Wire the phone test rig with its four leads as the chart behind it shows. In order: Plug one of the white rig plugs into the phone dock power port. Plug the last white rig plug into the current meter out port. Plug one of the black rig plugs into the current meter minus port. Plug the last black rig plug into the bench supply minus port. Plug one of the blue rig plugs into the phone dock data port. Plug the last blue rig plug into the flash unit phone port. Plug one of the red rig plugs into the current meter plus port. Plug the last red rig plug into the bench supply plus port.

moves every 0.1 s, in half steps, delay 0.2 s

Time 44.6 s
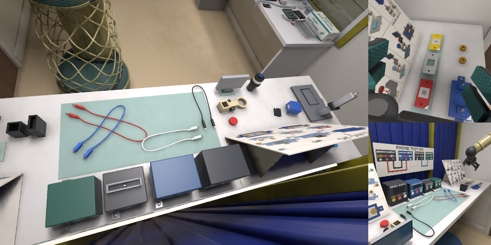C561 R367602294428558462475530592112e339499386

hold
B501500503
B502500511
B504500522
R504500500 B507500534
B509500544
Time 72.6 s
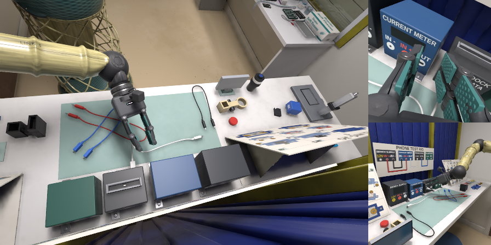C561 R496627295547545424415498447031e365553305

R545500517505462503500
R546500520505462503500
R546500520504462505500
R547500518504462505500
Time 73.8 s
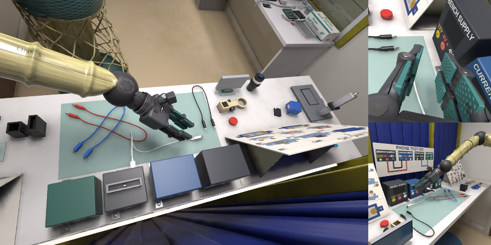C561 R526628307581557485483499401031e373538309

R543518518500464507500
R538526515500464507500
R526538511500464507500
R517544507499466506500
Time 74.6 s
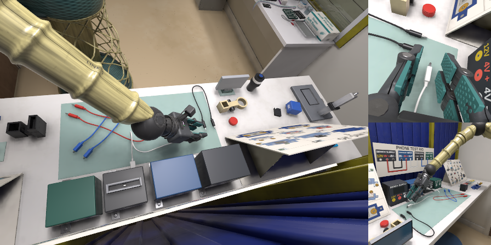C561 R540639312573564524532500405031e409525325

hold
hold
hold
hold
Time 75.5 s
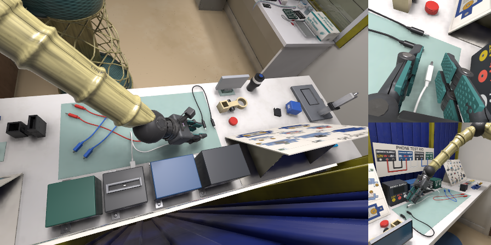C561 R540641312572564526533500406031e410526324

R496506514487498479500e443550455
R494508518485496475500e418580438
R495506516484496472500e405608433
R494504515487498471500e402628438
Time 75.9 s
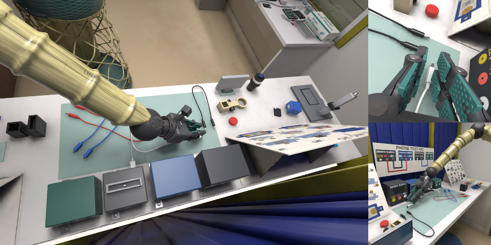C561 R540642314577559523534492406018e404532320

R494502515486498473500e407640448
R495502513487498474500e416636462
R496502511487498474500e429638475
R494506510489498480500
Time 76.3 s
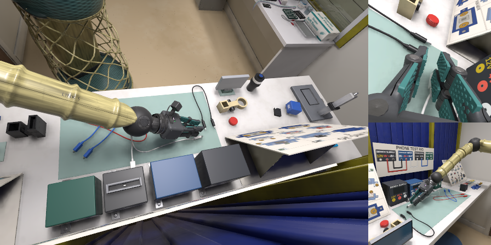C561 R539644318587546519533475409018e385556307

R493512505494500487500
R497514501
R505510491
R508502482
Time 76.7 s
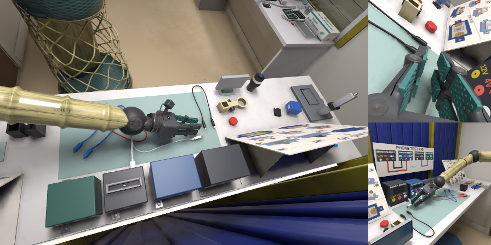C561 R537645319592536516530464412018e373578304

R508502479500502500500
R509506477500506500500
R510510476502510501500
R510510476502512501500
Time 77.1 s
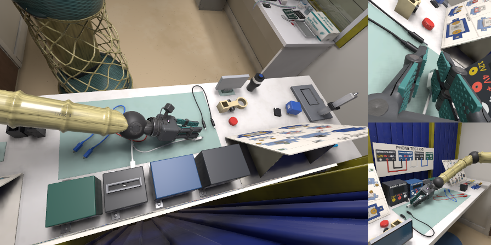C561 R538646316592535516529463412018e374580304

R510500478500514500500
R508498482500514500500
R507500488502512501500
R503500490506510501500
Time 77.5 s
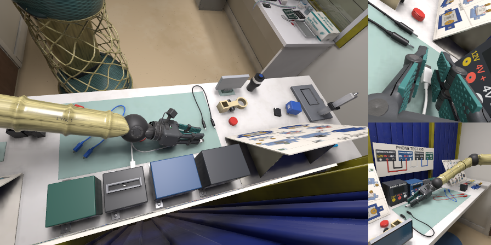C561 R540647311593535508522464409018e373586304

R501502494517510503500
R503504495527510504500
R503506495532506505500
R503508495532504505500
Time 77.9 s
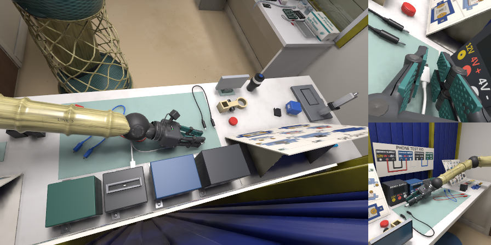C561 R541648308593536503514471406018e373590304

R503508495530502504500
R503508495523500504500
R502506497512500503500
hold
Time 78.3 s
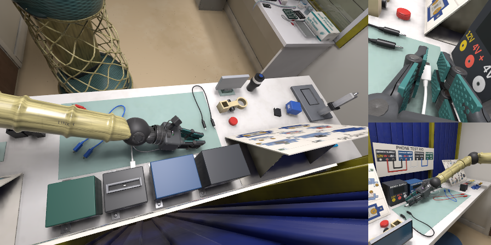C561 R541648307593537509511494401018e378580304

hold
R502504501499500502491
R502504501499500502491
R502504501500500500491
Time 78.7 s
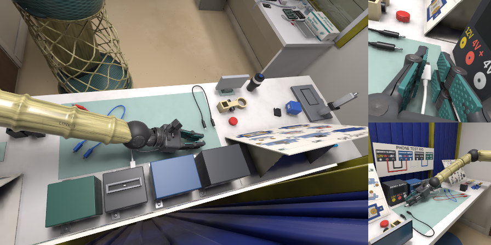C561 R541649306592537511511500401018e380575305

R502506501500500500492
R502506501500500500492
R502506501499500502493
hold
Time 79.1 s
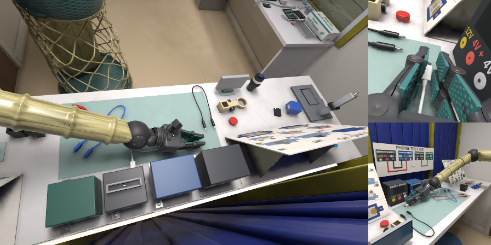C561 R542649306592537511511500401015e380575305

hold
hold
hold
R497482501499504502500
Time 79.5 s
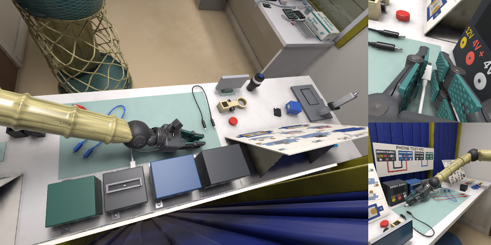C561 R542649306592538511511500401015e380574305

R496458500500508504500
R496446500498518511500
R499452502499526518500e479506497
R498456499501530519500e489506498
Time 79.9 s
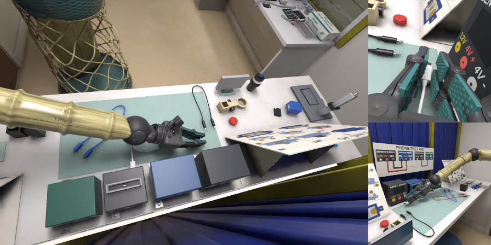C561 R541643306591540506506500400015e378573304

R493458496502532517500
R486460496503532515500
R480462495503532515500
R472470493503534515500
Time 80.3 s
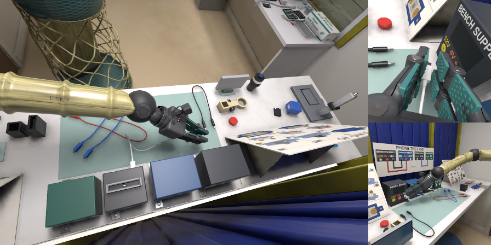C561 R540634306584552487484501401015e375574304

R467476490502536513500e496488500
R462486489504536509500e494500499
R458494489503536506500
R455498490501536503500
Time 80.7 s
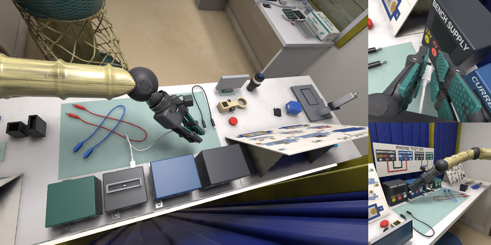C561 R533628304573560468459500409015e374570304

R453498489500536500500
R453500489498536499500
R453500489495536497500e500512500
R454502492494536494500
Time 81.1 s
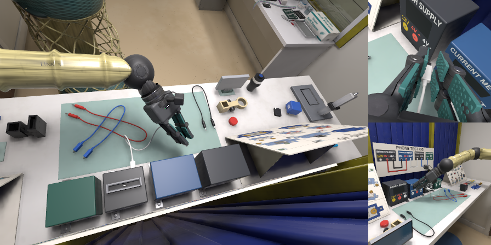C561 R522627301561562450436501423015e372570304

R454502492492536493500
R456504493488534493500
R457508494486534492500e513520501
R462516494484534491500
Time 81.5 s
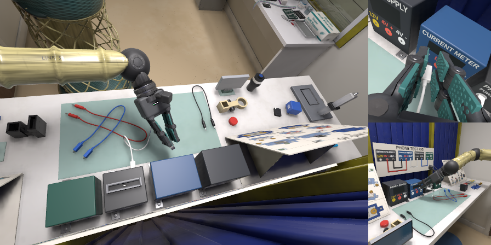C561 R512627299548557433418501442015e371572303

R466524491483534493500
R476534493482532494500e550512506
R490540494482530494500e562500509
R499542495486522496500
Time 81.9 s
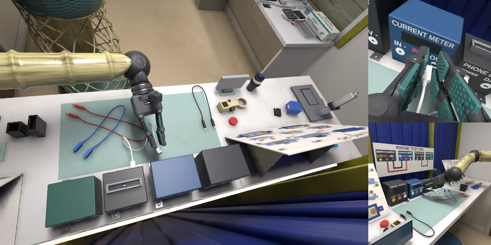C561 R503631297532546417407501464015e374576304

R503538495492512498500
R502528497
hold
Re516464505
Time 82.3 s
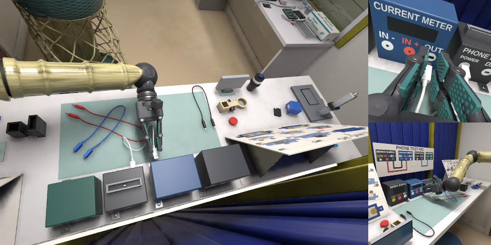C561 R503639296522537410403501477015e384578305

Re516464505
Re514470504
hold
hold
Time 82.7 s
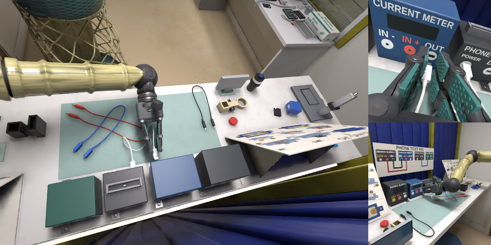C561 R503640296522537410403501477015e385577306

R499498490
R498496483
R499498481
R503500483
R504500486
